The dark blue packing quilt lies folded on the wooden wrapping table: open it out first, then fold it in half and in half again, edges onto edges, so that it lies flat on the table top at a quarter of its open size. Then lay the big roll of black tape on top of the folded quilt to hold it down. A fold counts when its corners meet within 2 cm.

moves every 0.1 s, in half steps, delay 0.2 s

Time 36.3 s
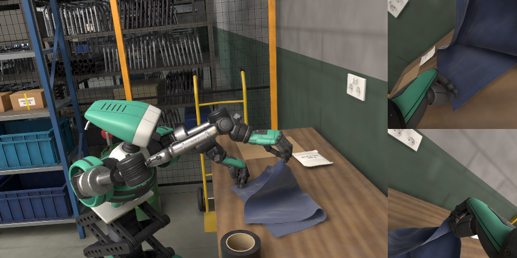C518 R561608499550587498583452472000t516547621i520560626m504557624r488552622l473554609e438607496 L528653537506600501402506482000t513454624i521448626m504443624r488452622l473450609e520608615

Lm501507498
hold
R500500500
L500500500500500500500
hold
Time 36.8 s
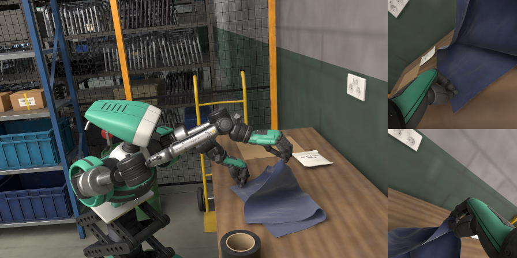C518 R561608499550587498583452472000t516547621i520560626m504557624r488552622l473554609e438607496 L528653537507600501402507482000t511451623i520450626m504443625r488453622l473451609e520608615

Le497492503
hold
L498496501i499516493e494486502
L500492500t506482492i499513495m500504498r499496500l499497501e494484502
L500490500t505504500i501495500m500493500r499483502l497488502
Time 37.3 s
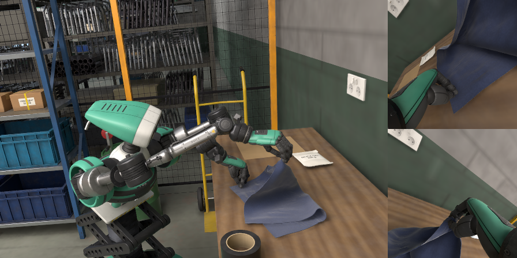C518 R561608499550587498583452472000t516547621i520560626m504557624r488552622l473554609e438607496 L528653537507600500402507482000t511451623i520450625m504444625r488453622l473451609e519607616

L498490501t504526502i501478500m500483501r499474501l498475501
L498492501t503532502i501473500m500478501r500476500l500475499
L499492498501500502500t502527501m500484500r501486499
L496496498501498504500t500516499i500489499r501491499l502492499
L493498498499496506500r501495499l501494499
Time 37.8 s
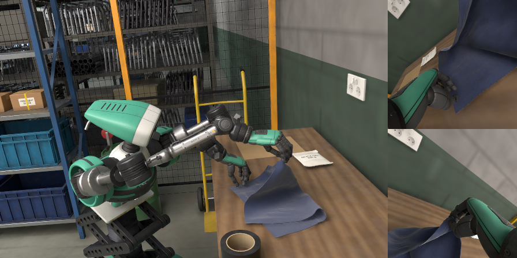C518 R561608499550587498583452472000t516547621i520560626m504557624r488552622l473554609e438607496 L528651537507600501402507482024t515470625i521432626m504429626r486430623l470429611e519604616

L495498497499494506500t500503500e495490494
L495500497499494506500
L492498496499494506500e493486495
L495502497498496504500e494488499
L497504500
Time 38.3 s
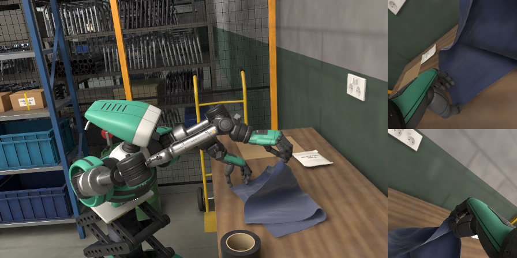C518 R561608499550587498583452472000t516547621i520560626m504557624r488552622l473554609e438607496 L526650537502600501402502479049t515485624i521421625m504421625r488421622l472419609e518603614

L500508500
R500498500 L500508500
L500508500
L498506501
hold
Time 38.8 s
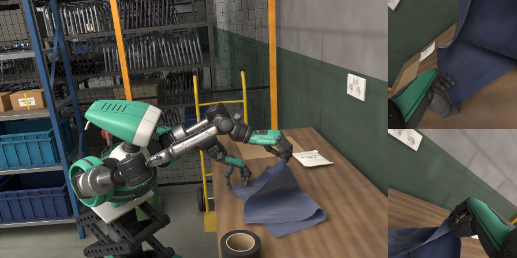C518 R561608499550587498583452472000t516547621i520560626m504557624r488552622l473554609e438607496 L526652536500600500403500477049t515485625i521421625m504421625r488421622l472418609e517602614

hold
L500500500
hold
hold
L498500501
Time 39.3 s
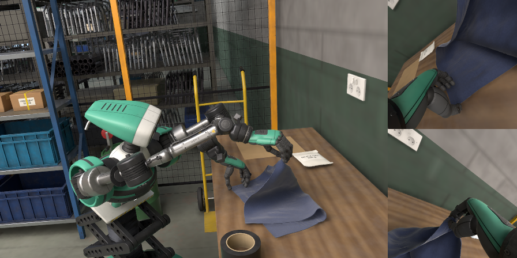C518 R561608499550587498583452472000t516547621i520560626m504557624r488552622l473554609e438607496 L526652536500600500403500477049t515485625i521421625m504421625r488421622l472418609e517602614

hold
hold
Li500499500m500499500r500499500
L500504500
L500508500
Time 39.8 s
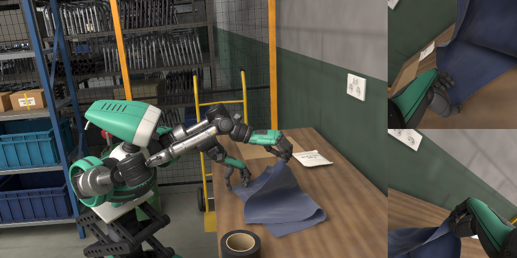C518 R561608499550587498583452472000t516547621i520560626m504557624r488552622l473554609e438607496 L526653536500600500403500477049t515485625i521421625m504421625r488421622l472418609e517602614

L498510501
hold
Lt500501500m501499501
hold
Li499500501
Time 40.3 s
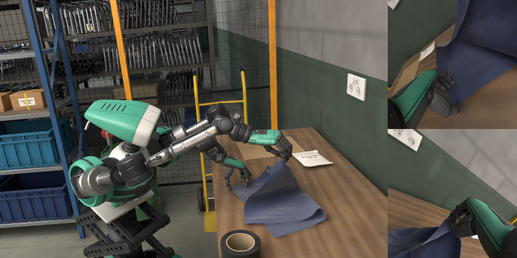C518 R561608499550587498583452472000t516547621i520560626m504557624r488552622l473554609e438607496 L525653536501600500403500477049t515485624i521421625m504421625r488420622l472418609e518602614

L500510500
hold
Lm500499501
hold
hold
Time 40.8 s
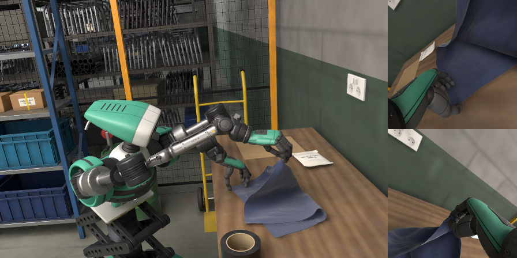C518 R561608499550587498583452472000t516547621i520560626m504557624r488552622l473554609e438607496 L526653536501600500403501477050t515486624i521421626m505421625r488420622l472418609e518602614

Li500499500m499498501
L498510501501500502500
L498510501503500500500
Li500499499
Lt500501500i500500499
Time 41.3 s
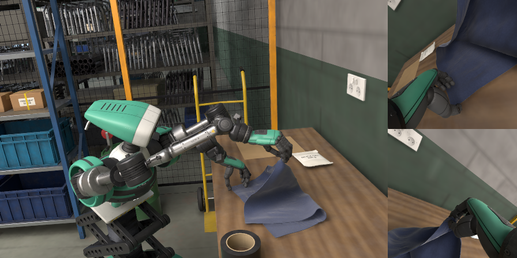C518 R561608499550587498583452472000t516547621i520560626m504557624r488552622l473554609e438607496 L525653536502600500403501477050t515485624i521421626m504421625r488420622l472418609e517602614

hold
hold
Lt500502500m500498501l500499500
L500510503500500500500
L498510501502500499500t500498500i500503500m500502500r500503500l500503500
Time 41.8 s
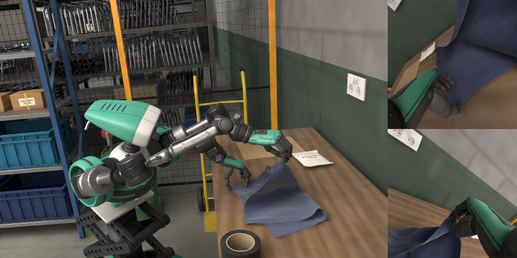C518 R561608499550587498583452472000t516547621i520560626m504557624r488552622l473554609e438607496 L525653536502600500403502477050t515485624i521421625m504421625r488420622l472418609e517602613

L497510500502500499500t500496500i500502501m500501500r500506500l500506500
L494508499t500489499i500505500m500503499
L494508499t501479497i500509499m500506499r500504500l500504500
L494508499t501480496i500510498m500507499r500503500l500503500
L494508499t502475493i500513497m500509498r500504500l500504500
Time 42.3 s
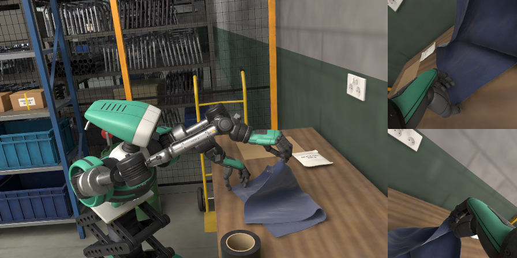C518 R561608499550587498583452472000t516547621i520560626m504557624r488552622l473554609e438607496 L525653536502600500403502477046t515483624i521423625m504422625r488425622l472423609e517602613

L492506499502500499500t502482494i500512498m500509499r500506500l500506500
L494506499t501491498r500506500l500506500
Lt499502502i500504500m500503501r500506500l501506500
Lt499507504i500501501m500501501r500505500l501505500
Lt499508504i500499501r500505500l500505500
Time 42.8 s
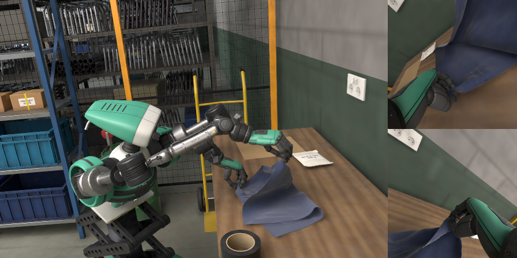C518 R561608499550587498583452472000t516547621i520560626m504557624r488552622l473554609e438607496 L523653536503600501403503477003t517454617i521438623m504435623r488432622l472430609e517602612

Lt499508503i500498501m500500501r500504500l500504500
Lt499507502i500497501m500500501r500503500
Ll500502500
Lt499506501
Li500497501m500499501
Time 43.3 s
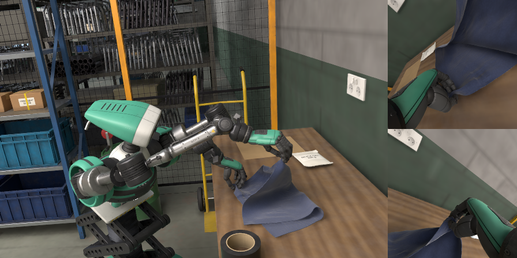C518 R561608499550587498583452472000t516547621i520560626m504557624r488552622l473554609e438607496 L523653536503600501403504477011t516463622i521438624m504436624r488438622l473437609e517602612

Lt500505501
Lt500504502
Lt500504502
Lt500499500i500501500m500500501
L497508500t501490497i500506499m500503499
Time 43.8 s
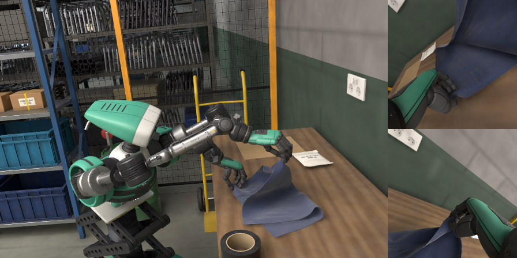C518 R561608499550587498583452472000t516547621i520560626m504557624r488552622l473554609e438607496 L523653536503600501403504477015t515467623i521437624m504436624r488439622l472438609e517602612

Lt502480492i500511497m500506498r500501500
L497508500t502478491i500512496m500506498
L496506498t502485494m500505499r500501500l500501500
L494506499i499509497m500504499r500501500l500502500
Li499510497m500504499r500502500
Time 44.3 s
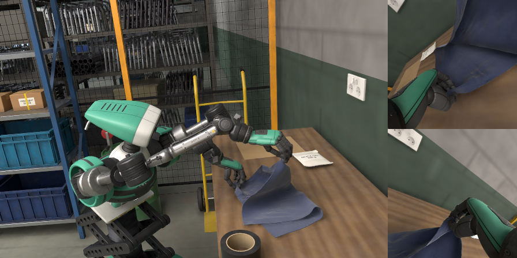C518 R561608499550587498583452472000t516546621i520560626m504557624r488552622l473554609e438607496 L523653536503600501403504477000t516456620i521441623m504440623r488440622l472438609e517602612

Lt502487494i499511497m500505499r500502500l500502500
Lr500502500
Lt502486494i500512497m501505499r500502500l500502500
Lt502485493i500512496m501506498
Lr500502500l500502500
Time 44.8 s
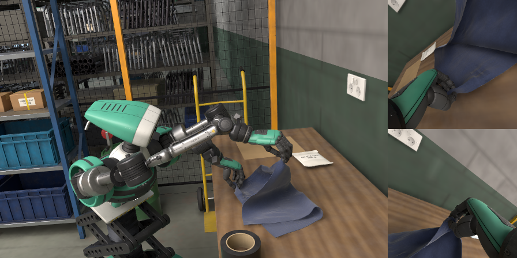C518 R561608499550587498583452472000t516546621i520560626m504557624r488552622l473554609e438607496 L523653536504600501403504477000t516455620i520441624m504441624r488442622l472440609e517602612

Lt502484493i499513496m500506498
hold
Lr500501500l500501500
Lt502483492i499513495m500507498r500501500l500501500
R499494498 L498496501500504503500t502482492
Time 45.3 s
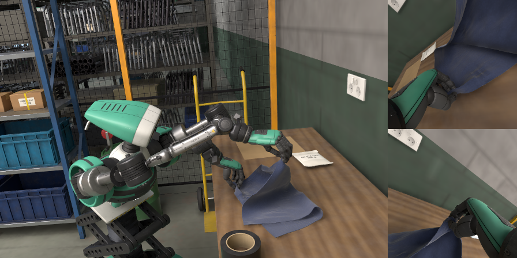C518 R561608499550587498583452472000t516546621i520560626m504557624r488552622l473554609e438607496 L523653536504600501403504477000t516456621i521442625m504442624r488445622l472443609e517602612

R492480493 L499470506501512504500i500514495r500501500l500501500
R485466491 L502438512499522506500i500514495m500507497r500501500l500501500
R476458489 L501414517498528504500r500502500l500502500
R472460487 L503408526498530504500t502481491i499515494m501508497e489482553
R469466484 L509410531498530501500e487484554
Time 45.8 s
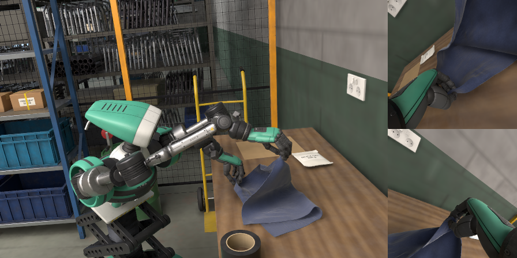C518 R560604498550587498583452472000t516546621i520560626m504557624r488552622l473554609e437606495 L523647537501600501401501485000t516455621i522442625m504443625r488446622l472444609e517601616

R466474484500500503500 L514414537499528498500e490492554
R465476485 L518416542499524496500i498515494e490498552
R460476486500500503500 L521418545498524494500e489500550
R459480484501500504500 L523422548499524493500e492506547
R457478485 L524420550499524493500e497514538
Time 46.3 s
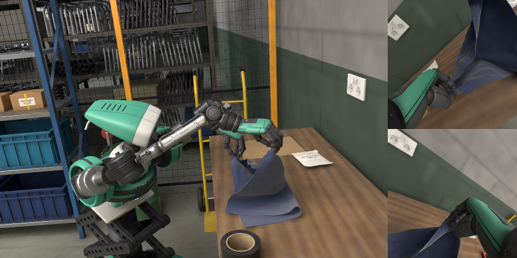C518 R551596494549587498583452472000t516546621i520560626m504557624r488552622l473554609e431602490 L526623545501600499401501512000t516455621i522442625m504443625r488448622l472446609e514598630

R455480485501500504500 L524424552499522493500e499518534
R451480483502502506500 L521426552499524493500
R445476483502500506500 L517422553498526491500e495512529
R439474482501500507500 L510422551497528493500e498512522
R435470480501500507500 L502424547497530493500
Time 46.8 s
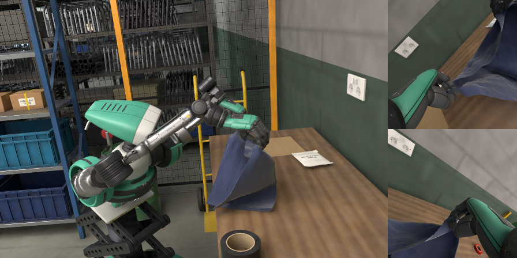C518 R539590490546589498585456471000t516546621i520560626m504557624r488552622l473554609e423600484 L532602559507600497406508534000t516455621i522442625m504443625r488448622l472446609e513601641

R429466482501500507500 L490430542497532493500e496502511
R428464484500500510500 L472436533497532493500r500501500e498500504
R425460486500500513500 L452444523496532495500
R420456487501500514500 L434450520496532495500m500508496
R419458488501500517500e468472505 L421456520496532495500
